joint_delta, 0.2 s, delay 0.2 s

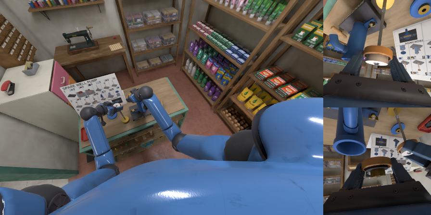R joints -26 18 105 8 -79 -10, 594 72 306, 56 43 -71, -61 79 0, 67. L joints 11 6 111 31 -84 -40, 578 194 251, 57 -41 -71, 58 82 0, 67. Torso joints 820. Base. Camera 98 -16 901, 51 -13 -85, -24 -97 0

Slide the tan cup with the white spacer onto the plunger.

R500499502500499500486 L500475424510586448486 B500500500
